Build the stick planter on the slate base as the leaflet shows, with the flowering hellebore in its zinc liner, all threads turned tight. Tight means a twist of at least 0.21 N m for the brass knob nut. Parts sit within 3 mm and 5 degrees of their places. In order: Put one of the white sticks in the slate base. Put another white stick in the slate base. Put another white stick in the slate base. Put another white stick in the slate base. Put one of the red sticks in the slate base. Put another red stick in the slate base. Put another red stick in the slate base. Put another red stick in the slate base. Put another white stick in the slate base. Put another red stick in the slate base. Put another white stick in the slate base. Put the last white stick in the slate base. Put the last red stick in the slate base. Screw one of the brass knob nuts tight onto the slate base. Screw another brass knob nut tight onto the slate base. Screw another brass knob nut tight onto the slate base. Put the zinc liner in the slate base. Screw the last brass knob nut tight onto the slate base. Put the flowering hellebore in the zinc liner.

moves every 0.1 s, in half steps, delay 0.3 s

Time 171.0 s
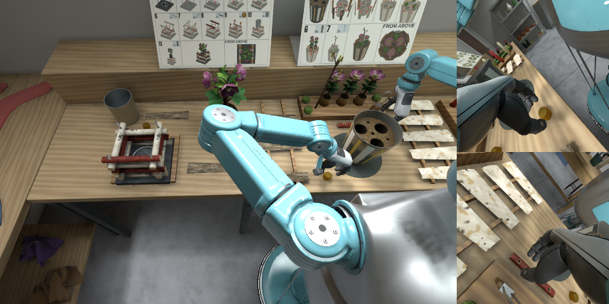C559 R648680400491593535503535406027t515526625i521568625m504567625e683613347 L586686342500600500400500496040t515481624i524426625m506426625e493616335

R501544498
R501550498i500499500
R503544499t500503500i500497500m500497500
R500538500t500505500i500495500m500495500
R500532500t500505500i500495500m500495500
R500520500t500505500i500495500m500495500
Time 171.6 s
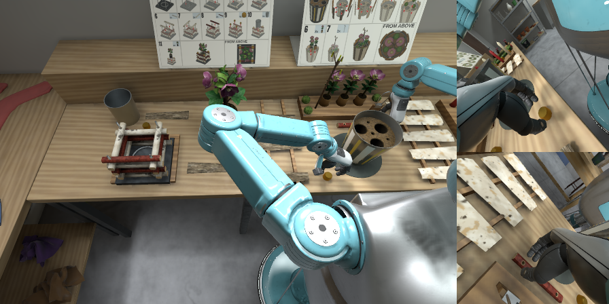C559 R649689399490593535503535406024t515527625i521566625m504566625e682618347 L586686342500600500400500496040t515481624i524426625m506426625e493616335

Rt500505500i500495500m500495500
Rt500500499i500499500m500497500
R503500499500502500500t500506498i500497499m500499499
R510500489500510500500t501511497i499495498m500498499
R520500477500518500500t501515496i499493497m500497498
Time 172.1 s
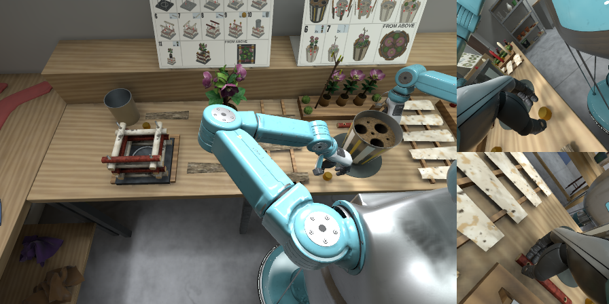C559 R649694399490593535503535406014t515531625i521560626m504560626e681621347 L586686342500600500400500496040t515481624i524426625m506426625e493616335

R522500467500526500500t501513496e546490482
R515500461500532500500t501513496i500492497m500496498
R510500459498534499500 L500500500
R505500460498536499500
R503502461499536502500
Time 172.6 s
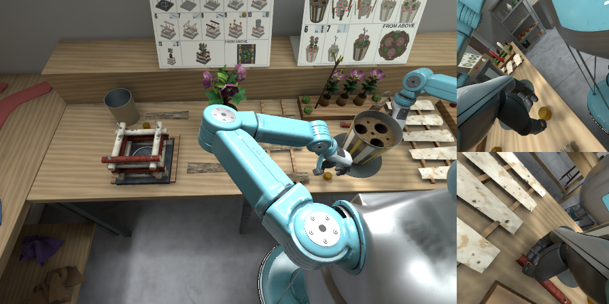C559 R653694393497593536485536408012t515533624i521560625m504560625e691619343 L586686342500600500400500496040t515481624i524426625m506426625e493616335

R502502463499534502500
R502502463497534501500
R502502463498534499500
R503502465500534500500e528490480
R503500465500534500500
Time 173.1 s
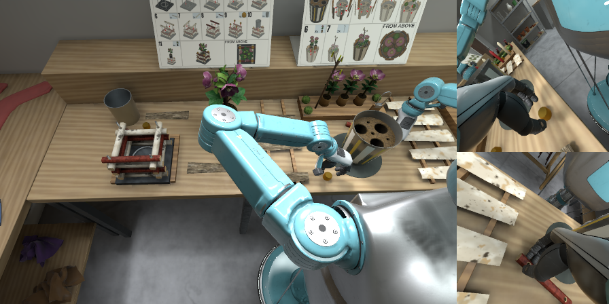C559 R654694382509593535456535417012t515532624i521560625m504560625e701619337 L586686342500600500400500496040t515481624i524426625m506426625e493616335

R501500465499536502500
R501502465499536502500
R501502466500534500500
R501502466498534499500
R502500469498534499500
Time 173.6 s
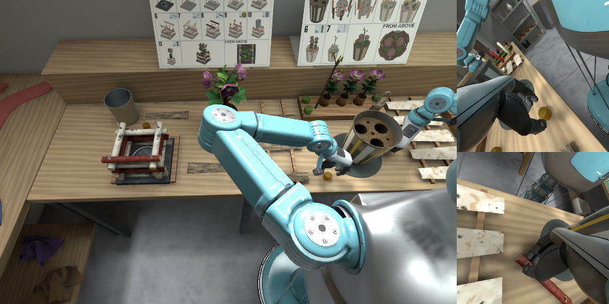C559 R655694373520593530432535436012t515532624i521560625m504560625e709617331 L586686342500600500400500496040t515481624i524426625m506426625e493616335

R502502469500534500500
R501502473500530500500
R501500479499522502500t501509498i500494499m501497499
R502502488499512502500t501503500i500498500m500499500
R501502496t500499500i500501500m500501500
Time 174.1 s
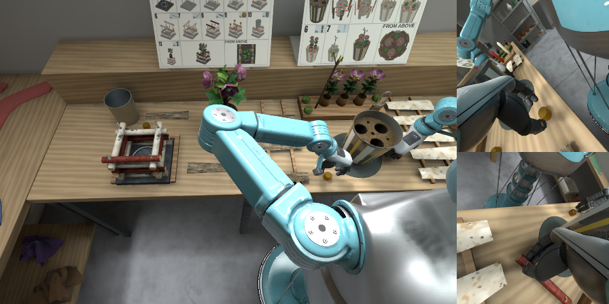C559 R656694364528593523416536460012t515532624i521560625m504560625e714617325 L586686342500600500400500496040t515481624i524426625m506426625e493616335

Ri500502500
Rt500499500i500503500m500502500
Rt500499500i500503500m500503500
Rt500497500i500504500m500504500
Rt501497499
Rm500503500
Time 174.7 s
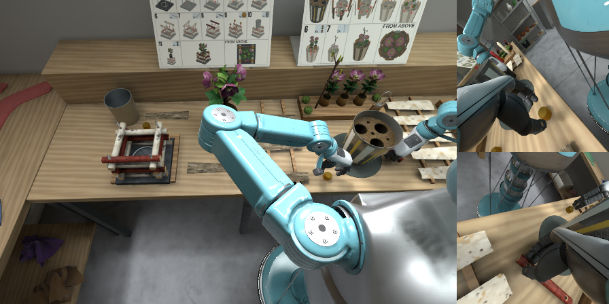C559 R656694362529593521413535464018t514529625i521562625m504562625e715617324 L586686342500600500400500496040t515481624i524426625m506426625e493616335

Rt500499500
Rm500501500
hold
Rt500501500i500501500
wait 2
R504478501t500499500i499504500m500502500
R515456507
R542448525i500502500e514472484
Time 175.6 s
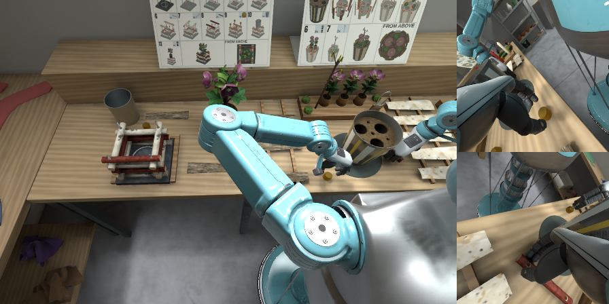C559 R656694362529593521413535464023t515527624i521565625m504566625e715617324 L586686342500600500400500496040t515481624i524426625m506426625e493616335

R573450541
R591456554
R587466555497500503500
R523476539486500516500
R449486521476498532500
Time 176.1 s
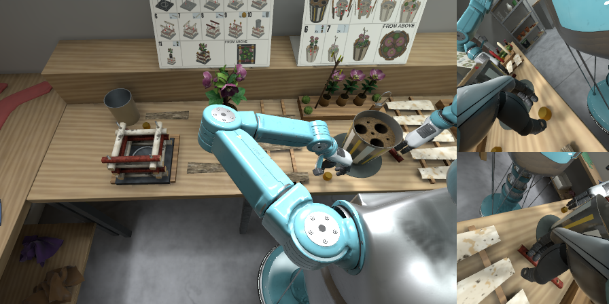C559 R667683369529594521413535464027t515526624i521568625m504568625e719612319 L586686342500600500400500496040t515481624i524426625m506426625e493616335

R406494508473498535500
R401504498476498534500e462520544
R428516495483498524500
R459522497491500514500
R482516498496500507500
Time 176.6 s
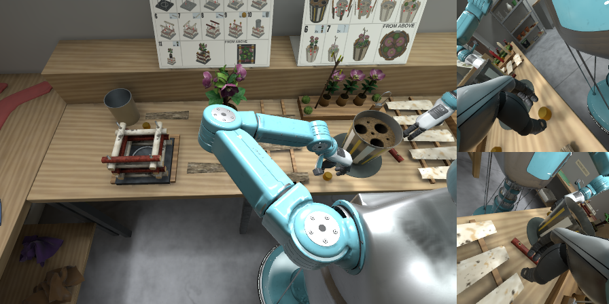C559 R663678376510599507409512460027t515526624i521568625m504568625e714614326 L586686342500600500400500496040t515481624i524426625m506426625e493616335

hold
hold
hold
hold
R501522498
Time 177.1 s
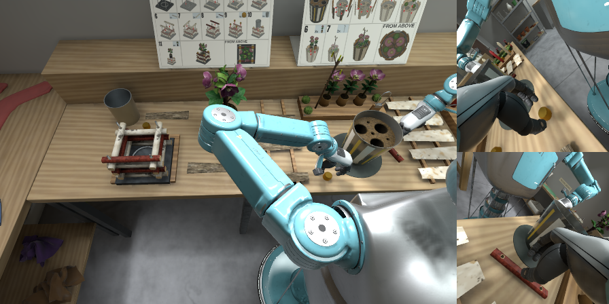C559 R652682374497600498409496459027t515526624i521568625m504568625e709618330 L586686342500600500400500496040t515481624i524426625m506426625e493616335

R503542499
R503550499
R502546501t501504500i500498500m500497500
R500540500t501506500i500496500m500495500
R500532500i500496500
R498518499t500505500i500496500m500495500
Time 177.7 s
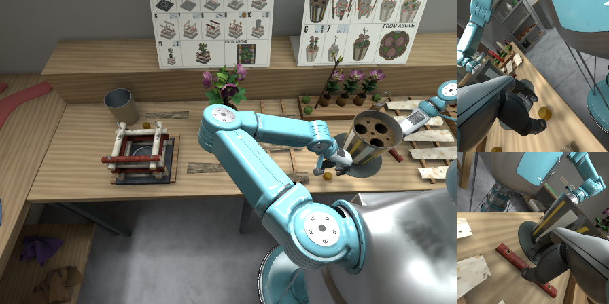C559 R653691374497600498409496459026t515527624i521568625m504568625e708622331 L586686342500600500400500496040t515481624i524426625m506426625e493616335

R500506500t500499500i500495500m501500500
Rt500501500i500499500m500499500
Rt500505498i500498499m500498499
Rt500510497i500496498m500497498
Rt500512496i499494498m500496498
Rt501510497
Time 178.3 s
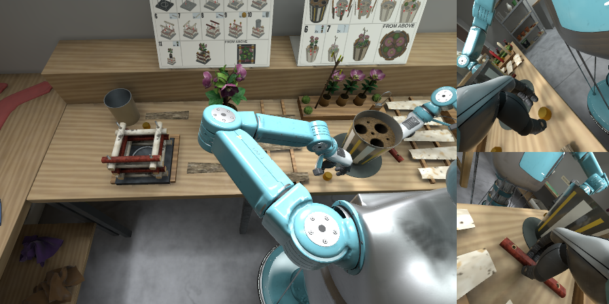C559 R652695374497600498409496459018t516531625i521563625m504564626e707624331 L586686342500600500400500496040t515481624i524426625m506426625e493616335

hold
hold
L504518499
L508536501t500497500i500502500m500503500
R500502500 L506542500497500501500t500495500i500505500m500505500
L502536501
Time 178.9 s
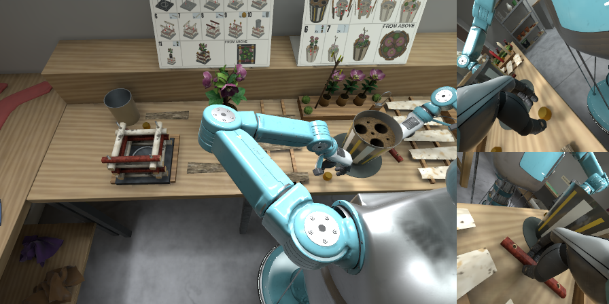C559 R652695374497600498409496459016t515532624i521563625m504563625e707624331 L586686342500600500400500496040t515481624i524426625m506426625e494617336

L501522498t500496500i500505500m500505500
Lt500497500i500505500m500505500
Lt500497500i500505500m500505500
Lt500496500i500505500m500505500
Lt500501500i500505500m500499500
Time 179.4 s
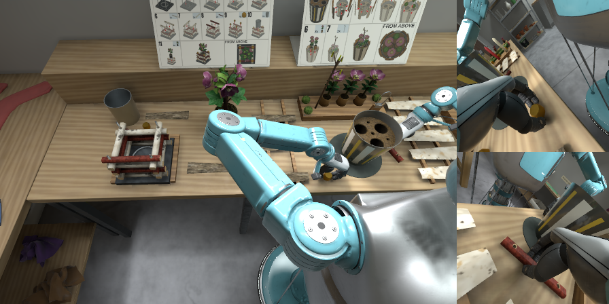C559 R652695374497600498409496459016t516532624i521563625m504563625e707624331 L587694342500600499400500496029t515476624i524432625m506432625e496622336

Lt500496499i500502499m500503499
Lt501484496i499506498m500507497
Lt502478494i498508497m499510496
Lt502480494
Li499510497m499510496
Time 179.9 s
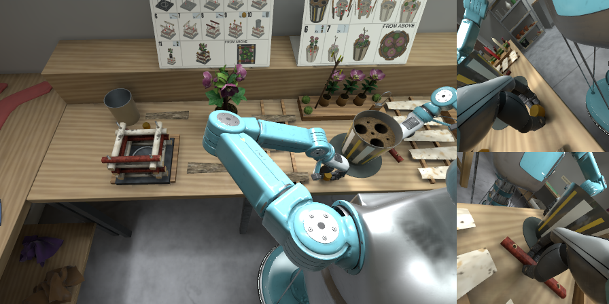C559 R652695374497600498409496459016t516532624i521563625m504563625e707624331 L587694342500600499400500496024t515475624i524436625m506435625e496622336

Li499510497
hold
R500498500 L500496500
R503476499e508480496 L500476500
R510448497 L499450502e496466501
